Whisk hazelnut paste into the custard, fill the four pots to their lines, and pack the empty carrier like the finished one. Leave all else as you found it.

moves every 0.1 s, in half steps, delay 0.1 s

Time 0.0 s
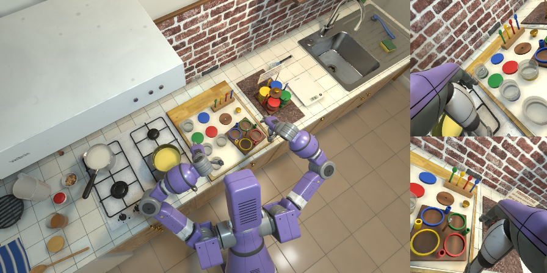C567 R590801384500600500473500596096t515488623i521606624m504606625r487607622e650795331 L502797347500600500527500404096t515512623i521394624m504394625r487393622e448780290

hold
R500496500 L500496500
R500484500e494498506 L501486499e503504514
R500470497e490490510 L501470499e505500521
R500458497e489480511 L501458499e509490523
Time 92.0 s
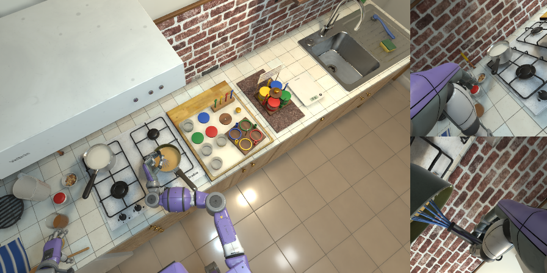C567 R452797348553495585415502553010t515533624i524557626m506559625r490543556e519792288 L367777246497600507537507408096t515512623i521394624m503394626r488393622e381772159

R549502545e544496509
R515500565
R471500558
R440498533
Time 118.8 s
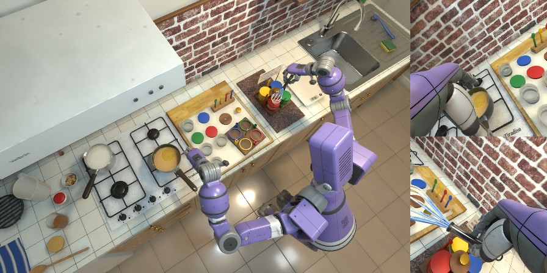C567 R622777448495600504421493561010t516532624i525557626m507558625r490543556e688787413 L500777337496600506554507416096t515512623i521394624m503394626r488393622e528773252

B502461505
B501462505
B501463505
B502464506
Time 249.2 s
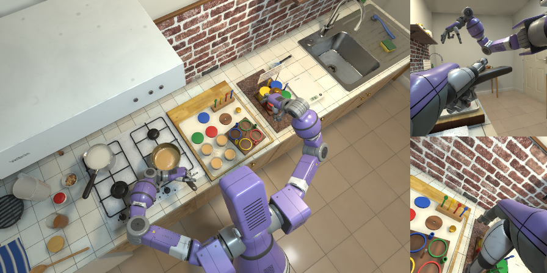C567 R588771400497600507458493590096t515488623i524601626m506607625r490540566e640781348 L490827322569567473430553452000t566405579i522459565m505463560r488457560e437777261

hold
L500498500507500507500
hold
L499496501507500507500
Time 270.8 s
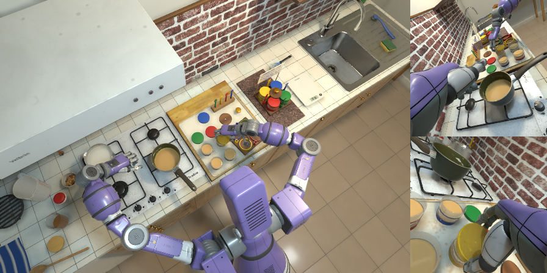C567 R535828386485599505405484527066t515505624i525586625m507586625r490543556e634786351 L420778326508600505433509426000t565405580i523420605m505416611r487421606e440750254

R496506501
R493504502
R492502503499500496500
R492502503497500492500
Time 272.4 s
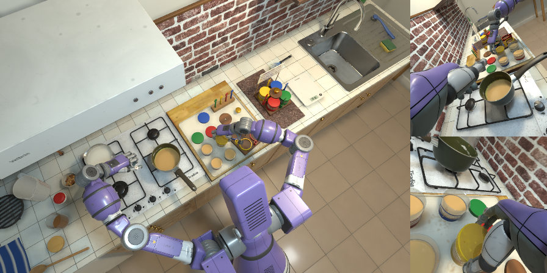C567 R532831387500600500404500527069t515503624i525586625m506586625r490543556e625786355 L420778326508600505433509426000t565405580i523420605m505416611r487421606e440750254

Rt500499500i500502500m500502500
Rt500499500i500503500m500502500
Rt500494499i500507500m500507500r500499503
Rt500492500i499512500m500512500r500498506
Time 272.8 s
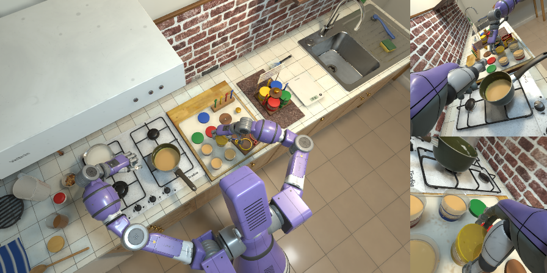C567 R532831387500600500404500527073t515501624i525589625m507589625r490543556e625786355 L420778326508600505433509426000t565405580i523420605m505416611r487421606e440750254

Rr500497507
Rt500498501i499504500m500505500r500499506
Ri499499500m500499500r500500504
Rt500502500i499498500m500499500
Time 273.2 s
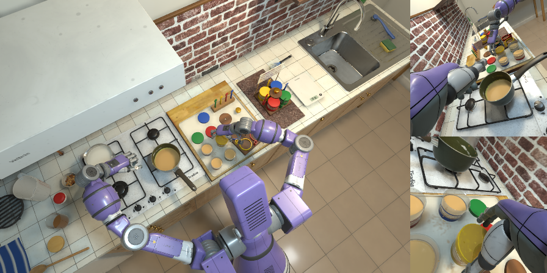C567 R532831387500600500404500527091t515493624i525600625m507600626r490540564e625786355 L420778326508600505433509426000t565405580i523420605m505416611r487421606e440750254

Rm500499500r500500502
hold
hold
hold
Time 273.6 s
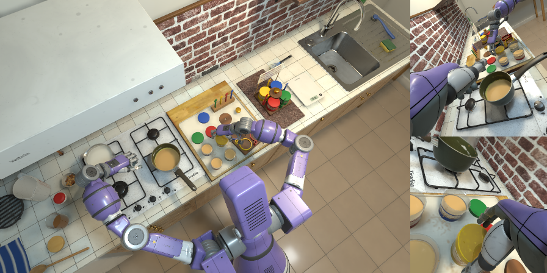C567 R532831387500600500404500527088t515495624i524598625m507599626r490540566e625786355 L420778326508600505433509426000t565405580i523420605m505416611r487421606e440750254

R500480500e497484503
R503462500499500499500
R513452496498500493500
R525462491497500486500
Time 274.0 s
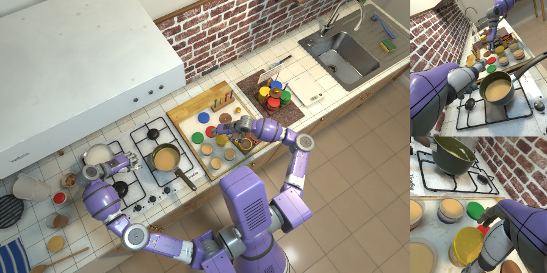C567 R533826386501600500404501527088t515495624i524598625m507599626r490540566e625783356 L420778326508600505433509426000t565405580i523420605m505416611r487421606e440750254

R537480488494500480500
R542498488491500477500
R539508488493500479500
R528506491496500485500
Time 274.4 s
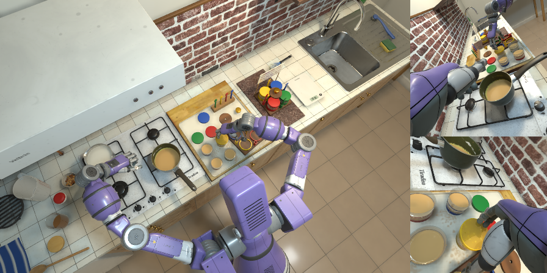C567 R541823384515599496405516526088t515495624i524598625m507599626r490540566e626780355 L420778326508600505433509426000t565405580i523420605m505416611r487421606e440750254

R515504496
R504502499499500496500
hold
hold
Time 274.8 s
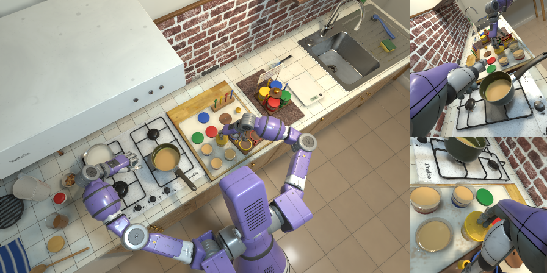C567 R544824383520598494406521526088t515495624i524598625m507599626r490540566e627780355 L420778326508600505433509426000t565405580i523420605m505416611r487421606e440750254

hold
hold
R500502500
R500506500
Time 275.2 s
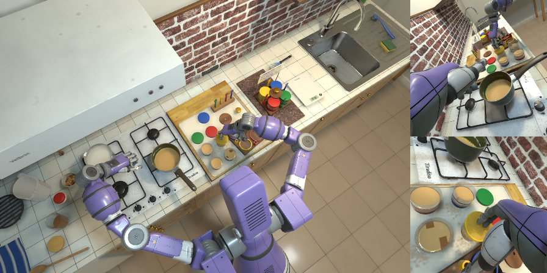C567 R544824383521598494406521526088t515495624i524598625m507599626r490540566e626780355 L420778326508600505433509426000t565405580i523420605m505416611r487421606e440750254

R500510500
R501510501
R501510501
R501512501
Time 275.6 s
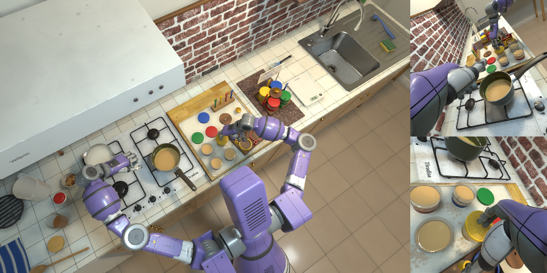C567 R544825383520598494406521526088t515495624i524598625m507598625r490540566e626780355 L420778326508600505433509426000t565405580i523420605m505416611r487421606e440750254

R501514501500500500500
R503518500m499501500
R503520500
R503524500
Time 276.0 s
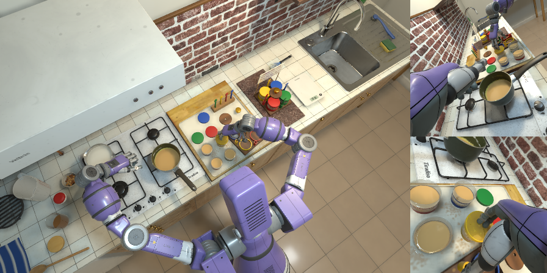C567 R544826383518598495405518526087t515495624i524598625m507597625r490540566e627781355 L420778326508600505433509426000t565405580i523420605m505416611r487421606e440750254

R504526501m499503501
R504530501
R504532501m498504501
R504536501
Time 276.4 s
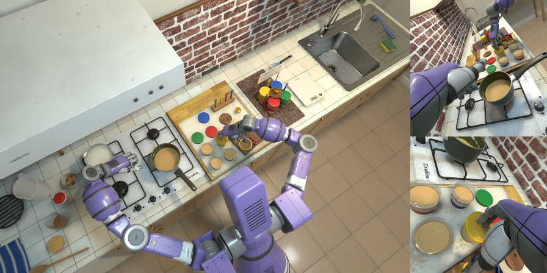C567 R543826383516599496405516526086t515495624i523597625m507596625r490540566e628781355 L420778326508600505433509426000t565405580i523420605m505416611r487421606e440750254

R504538501m498506501
R504542501i501502500m498507502
R499502504499500499500i501503500m498508502
Rm498509501
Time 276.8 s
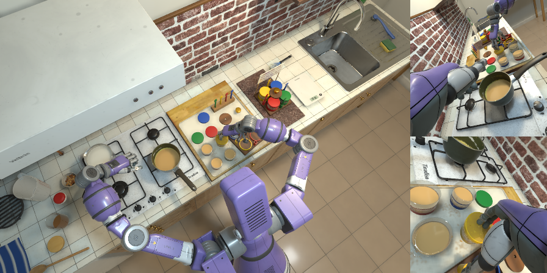C567 R543827383514599497405514526085t515495624i523596626m506594625r490540566e629782354 L420778326508600505433509426000t565405580i523420605m505416611r487421606e440750254

Rm499509501 L499500504
Ri500499500m501501499
hold
Rm501500499
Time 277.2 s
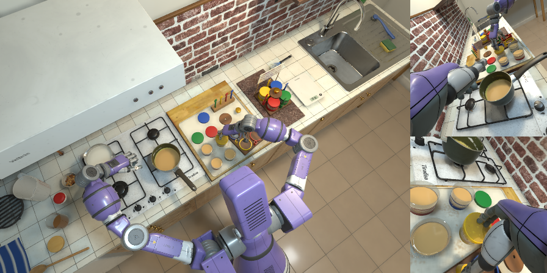C567 R543826384514599496405514526089t515495624i524599626m505601626r490540566e629782354 L420778326508600505433509426000t565405580i523420605m505416611r487421606e440750254

Rm501499500
R490500502500500503500
R476494505502500507500m501499501
R461488509503500514500m501499500
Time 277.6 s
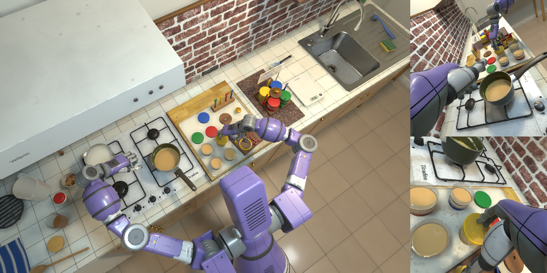C567 R542826384512599497404513527089t515495624i524598626m506600625r490540566e628782354 L420778326508600505433509426000t565405580i523420605m505416611r487421606e440750254

R451488511504500518500
R462504508504500515500m500499500
R479520505
R493520502
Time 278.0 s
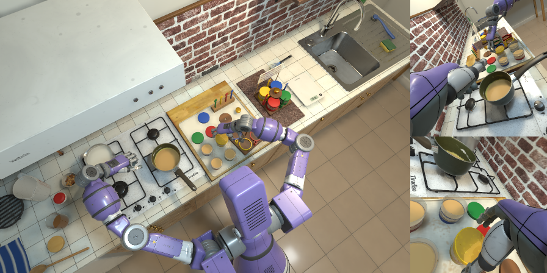C567 R533826386502600499404502527088t515495624i524598626m507599625r490540566e625783356 L419778326508600505433509426000t565405580i523420605m505416611r487421606e440750254

hold
R500502500501500501500
hold
hold
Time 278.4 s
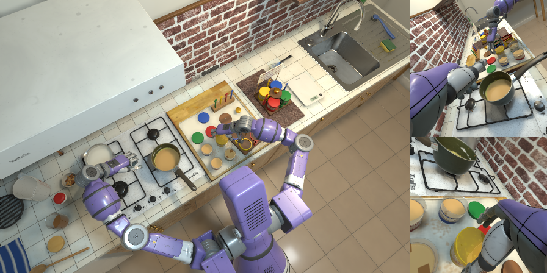C567 R532828386501600500404501527088t515495624i524598626m506599625r490540566e625785356 L420778326508600505433509426000t565405580i523420605m505416611r487421606e440750254

R503506503
R501514504500500503500t500504500i500498500m500498500
R501518504t500510500i500492500m500492500
R501516501t500513500i500489500m500488500
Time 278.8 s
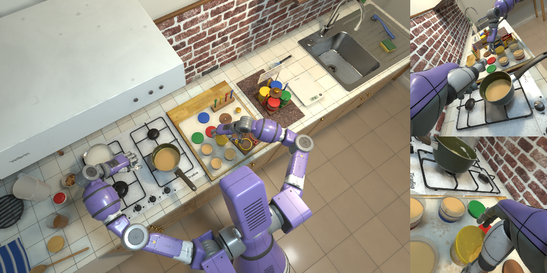C567 R533830387500600500404500527085t515497624i524597626m506598625r490540566e625785355 L420778326508600505433509426000t565405580i523420605m505416611r487421606e440750254

R500510500t500513500i500489500m500488500
Rt500501500i500489500m500489500
Rt501518499i499493500m500494499r500500499
Rt503537495i498486500m500487498r500500497
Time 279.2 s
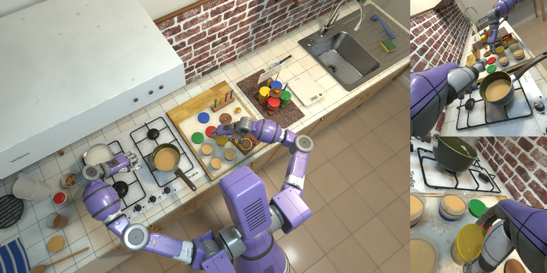C567 R533831387500600500404500527070t515503624i524587625m506587626r490540566e626786355 L420778326508600505433509426000t565405580i523420605m505416611r487421606e440750254

Rt504553488i498480499m499481496
Rt504550488i498478499r500500497
Rt504550487i498474497m500477495r500500497
Rm500476495
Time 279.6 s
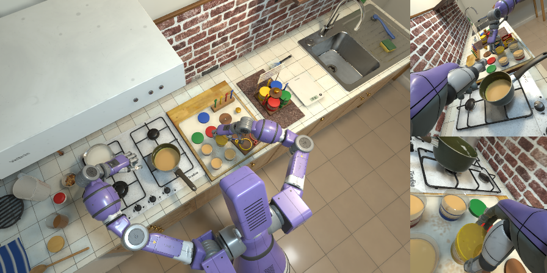C567 R533831387500600500404500527067t515507624i524589626m505588625r490540563e626786355 L420778326508600505433509426000t565405580i523420605m505416611r487421606e440750254

Rr500500497
Rt505550486r500500497
R500492500
R500468500r500501497
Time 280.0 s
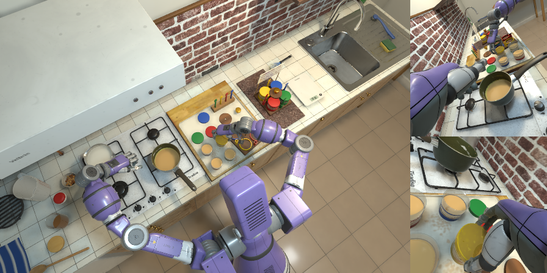C567 R533831387500600500404500527066t515507625i524588626m506588625r490540559e626786355 L420778326508600505433509426000t565405580i523420605m505416611r487421606e440750254

R510440498500496500500e511472497
R532420495500488500500t504547488i498476497m500478495
R558424489500482500500t504544489i498477498m500479496r500501499
R580442486500474500500t503542490i498478498m500480496
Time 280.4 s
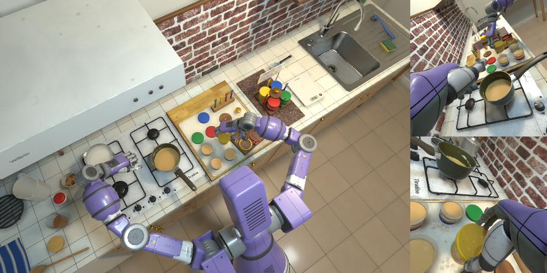C567 R537818386500600500402500521066t515507625i524589625m506588625r490541557e628782355 L419778326508600505433509426000t565405580i523420605m505416611r487421606e440750254

R596462485500470500500t503541491i498479498m500481496r500502499
R602474482499466501500t503540492
R596494482499468501500t503539492i498480499m500482497
R587528485500472500500
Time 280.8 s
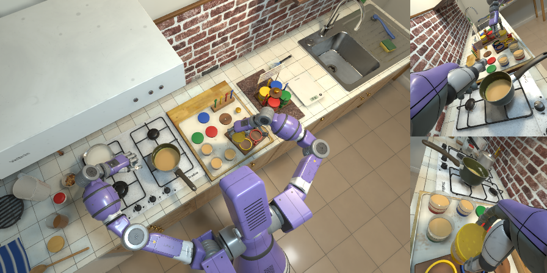C567 R557811382499600500400499500067t515507625i524589625m506588625r490543556e640780348 L420778326508600505433509426000t565405580i523420605m505416611r487421606e440750254

R563554489499480499500t502538493
R532558495499490499500t503542490i498477498m500480496
R510546498t503546488i498475498m500478495
R501524499t503547488m500477495
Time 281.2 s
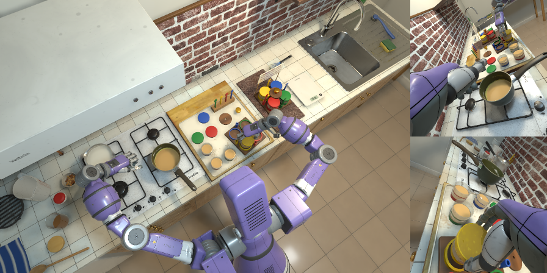C567 R568821380500600500401500488067t515507624i524589625m506588625r490543556e648781341 L420778326508600505433509426000t565405580i523420605m505416611r487421606e440750254

Rt503548487i498474497
hold
hold
R499500501500498500500t503546488i498475498
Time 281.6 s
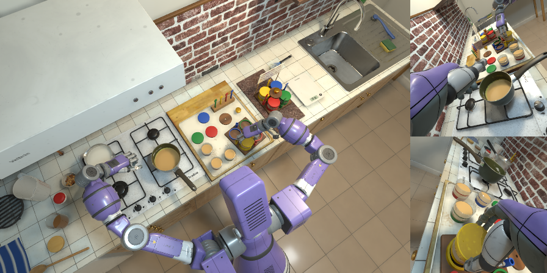C567 R568823380500600500401500488066t515507624i524589625m506588625r490543556e648782341 L420778326508600505433509426000t565405580i523420605m505416611r487421606e440750254

R499504504501498501500t503544489i498476498m501479495
R499506504t503543490i498477498m501480496
R500508503501502501500t503542491i498478498
R499510501
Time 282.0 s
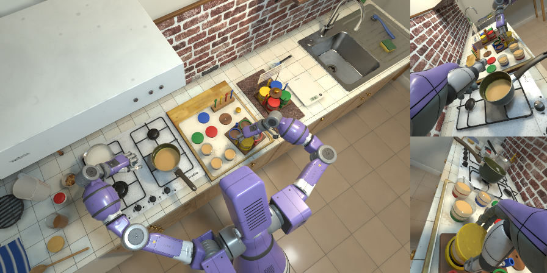C567 R568824381499600501401499487067t515507624i524589625m506588625r490543556e648782341 L420778326508600505433509426000t565405580i523420605m505416611r487421606e440750254

R500510500
R500510500t503541491
R500510500t503544490i498477498m500479496
R500510500t503545489i498476498
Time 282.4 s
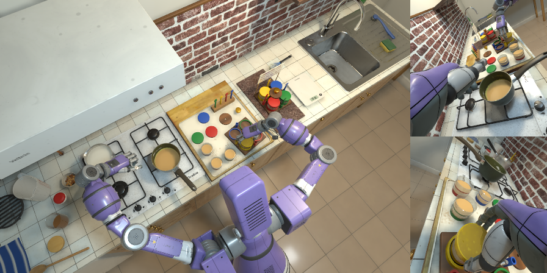C567 R568826381499600501401499488067t515507624i524589625m507588625r490543556e648783341 L420778326508600505433509426000t565405580i523420605m505416611r487421606e440750254

R500510500
R501510499t503544490
R500498500t503543490i497477498
hold
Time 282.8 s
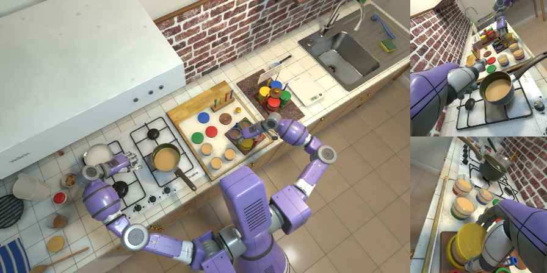C567 R568827381499600501401499488067t514507624i524589625m507588625r490543556e648783341 L420778326508600505433509426000t565405580i523420605m505416611r487421606e440750254

hold
hold
hold
hold
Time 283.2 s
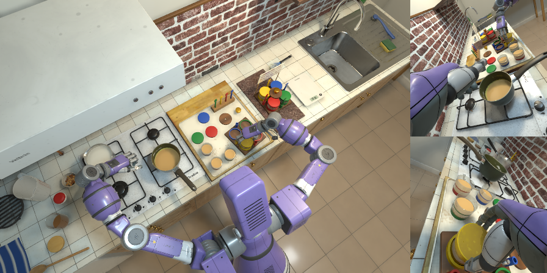C567 R568827381499600501401499488067t514507624i524589625m507588625r490543556e648783341 L420778326508600505433509426000t565405580i523420605m505416611r487421606e440750254

R501500499t503529496i499485500m500486498
Rt501507500i500496500m500497500
Rt500499500i500501500m500501500
Rt500499500i500501500m500501500
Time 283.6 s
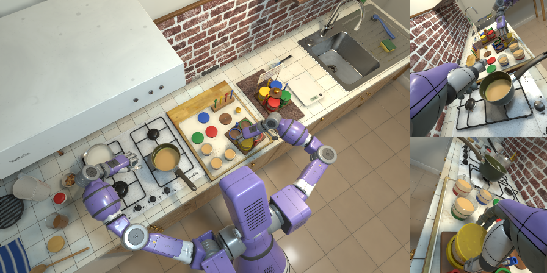C567 R568827381499600501401499488069t515506624i524590625m507589626r490543556e649783340 L420778326508600505433509426000t565405580i523420605m505416611r487421606e440750254

Rt500499500i499502500m500502500
Rt500499500i500502500m500502500
Rt500493499i500507500m500506500r500499502
Rt500490500i500510500m500511500r500499505
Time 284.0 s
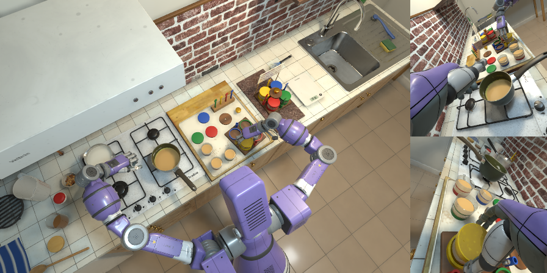C567 R568827381499600501401499488073t514504624i524592625m507592626r490543556e649783340 L420778326508600505433509426000t565405580i523420605m505416611r487421606e440750254

Rt501493500i500508500m500508500r500499505
Ri499502500m500503500r500499505
Rt501501500i500497500m500497500r500499505
Ri500495500m500496500r500499504
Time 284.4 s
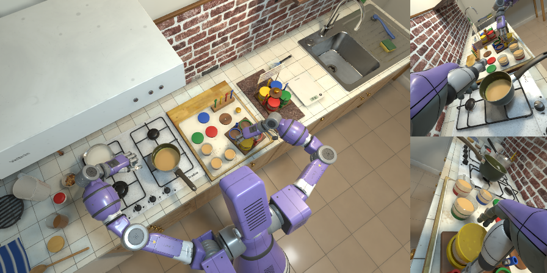C567 R568827381499600501401499488090t515496624i524601625m507600626r490542562e649783340 L420778326508600505433509426000t565405580i523420605m505416611r487421606e440750254

Rt500501500r500499504
Rr500499502
Rt500501500
hold
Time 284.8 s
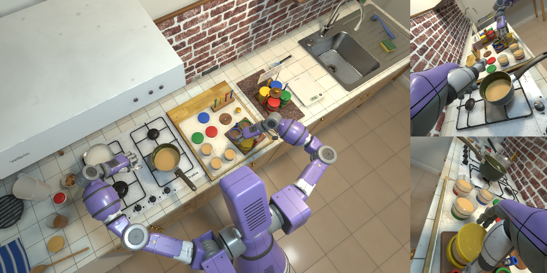C567 R568827381499600501401499488085t515497624i524596625m507597626r490540566e649783340 L420778326508600505433509426000t565405580i523420605m505416611r487421606e440750254

hold
hold
hold
hold
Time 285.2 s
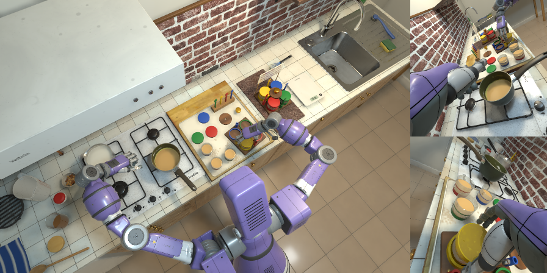C567 R568827381499600501401499488084t515497624i524596625m507597626r490540566e649783340 L420778326508600505433509426000t565405580i523420605m505416611r487421606e440750254

hold
hold
hold
hold
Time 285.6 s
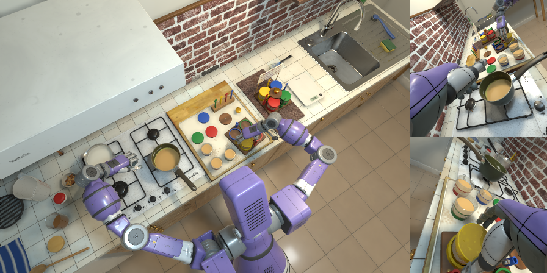C567 R568827381499600501401499488084t515497624i524596625m507597626r490540566e649783340 L420778326508600505433509426000t565405580i523420605m505416611r487421606e440750254

hold
hold
hold
hold
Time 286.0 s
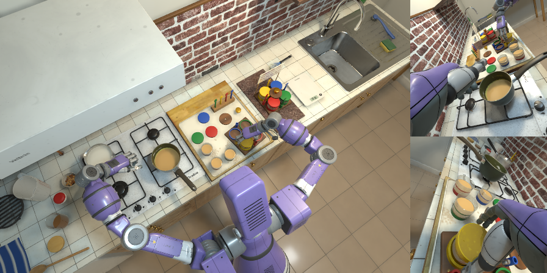C567 R568827381499600501401499488084t515497624i524596625m507597626r490540566e649783340 L420778326508600505433509426000t565405580i523420605m505416611r487421606e440750254

hold
hold
hold
hold
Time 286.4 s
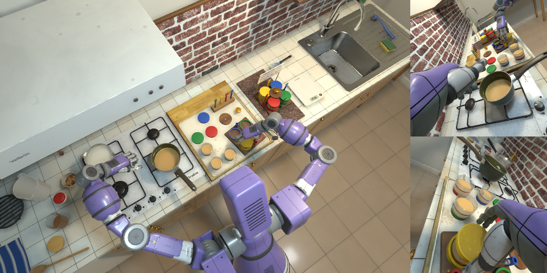C567 R568827381499600501401499488084t515497624i524596625m507597626r490540566e649783340 L420778326508600505433509426000t565405580i523420605m505416611r487421606e440750254

hold
hold
hold
hold
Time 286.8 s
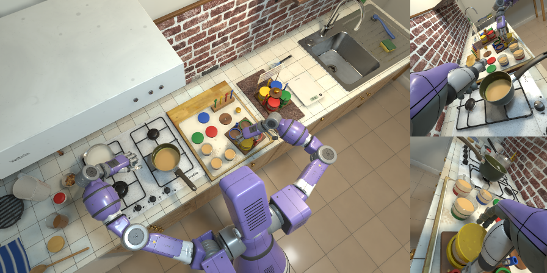C567 R568827381499600501401499488084t515497624i524596625m507597626r490540566e649783340 L420778326508600505433509426000t565405580i523420605m505416611r487421606e440750254

hold
hold
hold
hold
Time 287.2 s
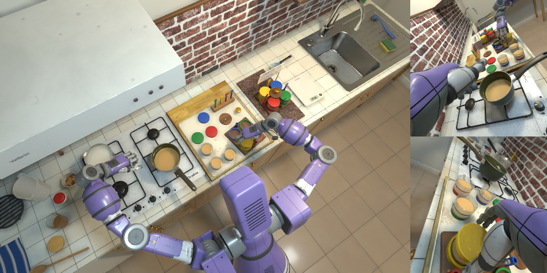C567 R568827381499600501401499488084t515497624i524596625m507597626r490540566e649783340 L420778326508600505433509426000t565405580i523420605m505416611r487421606e440750254

hold
hold
hold
hold
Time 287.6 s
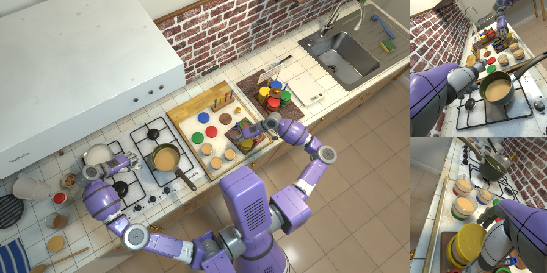C567 R568827381499600501401499488084t515497624i524596625m507597626r490540566e649783340 L420778326508600505433509426000t565405580i523420605m505416611r487421606e440750254

hold
R499474501t500499500
R490450504
R463446517500508500500
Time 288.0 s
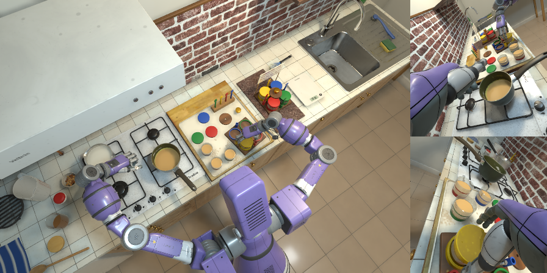C567 R568823381499600501401499488084t515497624i524596625m507597626r490540566e648783341 L420778326508600505433509426000t565405580i523420605m505416611r487421606e440750254

R435460529500514500500
R416494538500518500500
R406524542500522500500
R406542542500522500500e428512542
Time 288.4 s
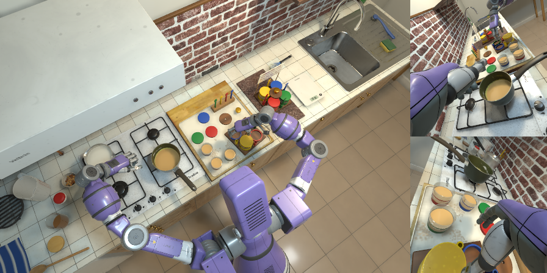C567 R554818388499600501400499498085t515496624i524596625m507597626r490540566e639783348 L420778326508600505433509426000t565405580i523420605m505416611r487421606e440750254

R406544542500522500500
R407544541500522500500
R406546542500522500500
R407546541500520500500
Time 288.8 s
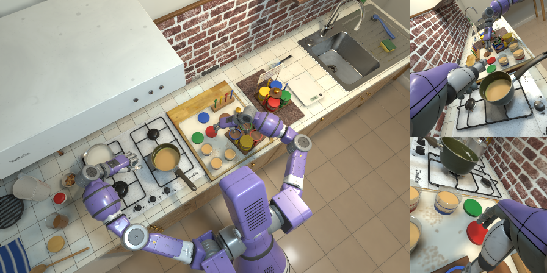C567 R534827396500600500401500514085t515496624i524596625m507597626r490540566e623786356 L420778326508600505433509426000t565405580i523420605m505416611r487421606e440750254

R416546538503520500500
R440550528503514500500
R469548515503508500500e469514503
R489534506
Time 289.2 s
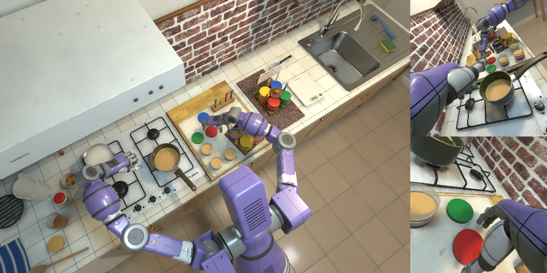C567 R519836403500600500403500525085t515497624i524596625m507597626r490540566e606790360 L419778326508600505433509426000t565405580i523420605m505416611r487421606e440750254

R499512501
hold
hold
R500502500
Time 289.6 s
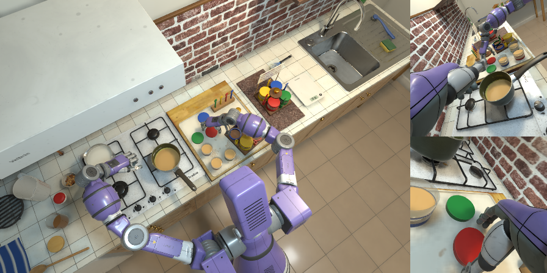C567 R518839403500600501403500526085t515497624i524596625m507597626r490540566e605791360 L420778326508600505433509426000t565405580i523420605m505416611r487421606e440750254

R501506501499500501500
R501510501
R501512501
R500510503
